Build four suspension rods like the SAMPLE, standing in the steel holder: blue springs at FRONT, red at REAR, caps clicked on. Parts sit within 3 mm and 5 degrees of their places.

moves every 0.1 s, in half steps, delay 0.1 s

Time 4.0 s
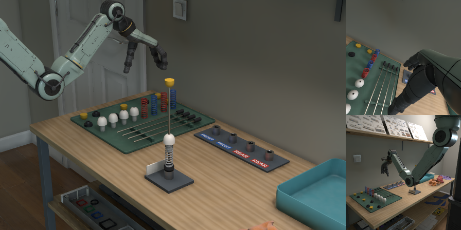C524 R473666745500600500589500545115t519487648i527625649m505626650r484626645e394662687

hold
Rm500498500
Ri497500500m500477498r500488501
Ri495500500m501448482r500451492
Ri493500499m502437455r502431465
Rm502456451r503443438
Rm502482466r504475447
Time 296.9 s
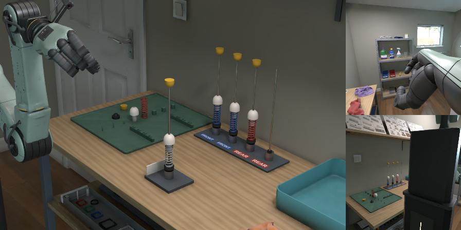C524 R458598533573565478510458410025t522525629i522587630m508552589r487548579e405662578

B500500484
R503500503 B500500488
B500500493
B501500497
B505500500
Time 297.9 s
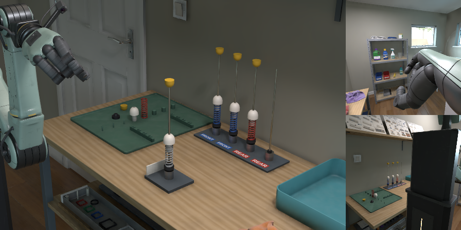C524 R455597521572564473504458410025t522525629i522587630m508552589r487548579e406662567

B551500500
B555500500
B558500500
B560500500
B560500500
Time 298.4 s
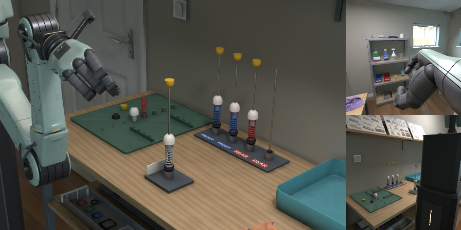C524 R476598498572565474505458409025t522525629i522587630m508552589r487548579e425662545

B558500500
B555500501
B551500501
B545500500
B538500500
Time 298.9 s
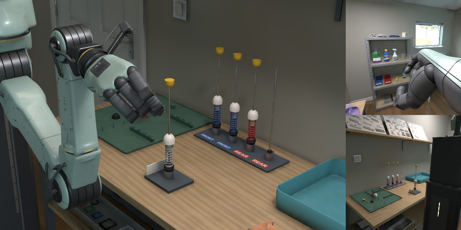C524 R497598474572565474505458409025t522525629i522587630m508552589r487548579e446662521

B531500500
B523500500
B514500500
hold
B500500504
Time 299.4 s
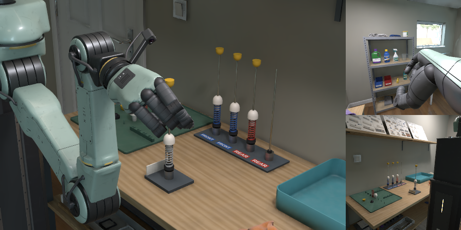C524 R507598462572565474505458409025t522525629i522587630m508552589r487548579e456662510

B499500512
R499500501 B499500520
R504502499 B500500527
R504502501 B500500535
B500500541
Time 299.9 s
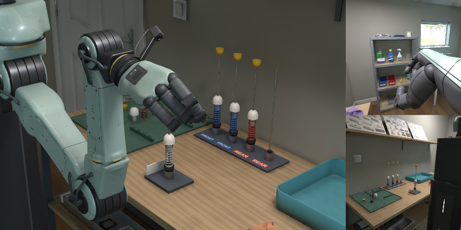C524 R514598469573565478510458410025t522525629i522587630m508552589r487548579e461662514

B500500546
B500500552
B500500557
R501500502 B500500560
B500500563
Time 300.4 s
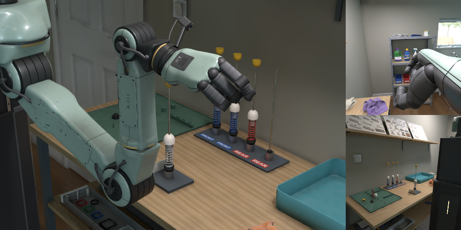C524 R536598495576565492527458413025t522525629i522587630m508552589r487548579e476662529

R501498502 B500500565
B500500565
B500500565
B500500565
B500500563
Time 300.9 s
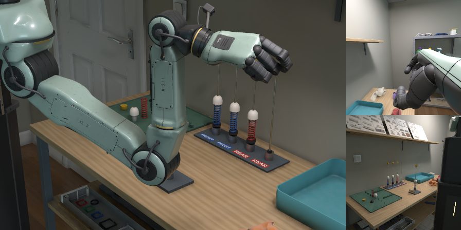C524 R558598536575565511547458423025t522525629i522587630m508552589r487548579e491662553

B500500560
B500500556
B500500552
R498500498 B500500547
B500500541
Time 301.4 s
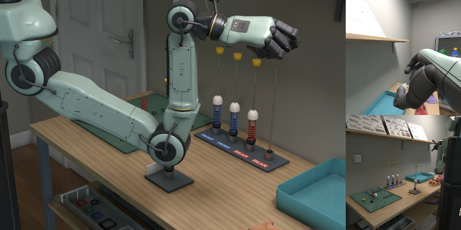C524 R568598576571565528564458435025t522525629i522587630m508552589r487548579e498662578

B500500534
R500500498 B500500527
B500500520
B500500513
R500500496
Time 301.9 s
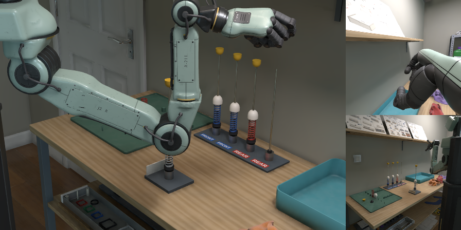C524 R569598598567565536571458444025t522525629i522587630m508552589r487548579e500662592

hold
hold
hold
hold
R500486500
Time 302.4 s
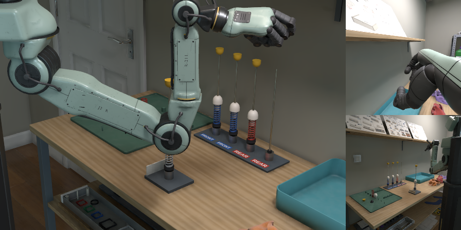C524 R569598599567565537572458444025t522525629i522587630m508552589r487548579e500662592

R500472502
R496464508502500498500
R489466517506498494500
R478492537511498487500
R469522556517496481500
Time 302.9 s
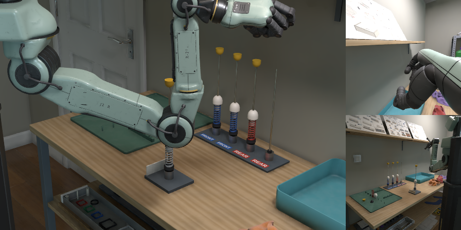C524 R568591601568562539571458444025t522525629i522587630m508552589r487548579e503657593

R464544572523494479500
R462552582525494479500
R462552586525492485500
R461550588526490491500
R465546590524490497500
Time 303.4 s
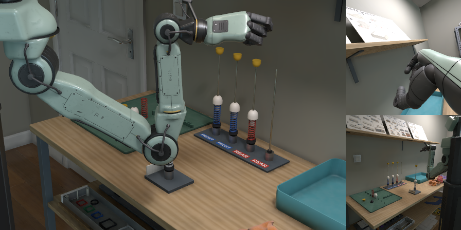C524 R558601621575540553567458438025t522525629i522587630m508552589r487548579e490680607

R467544592520490501500
R469540593518490505500
R471536595516490507500
R473532597512490509500
R473532597509490510500
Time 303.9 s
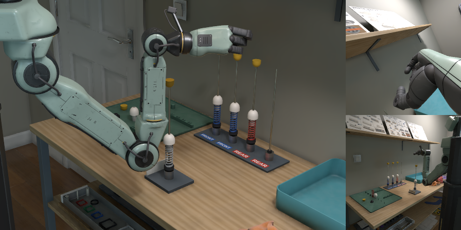C524 R549611645570530565572471437025t522525629i522587630m508552589r487548579e474692622

R473530597507490514500
R473528599505490514500
R473526599503492514500
R475526599501492516500
R473524599499492516500
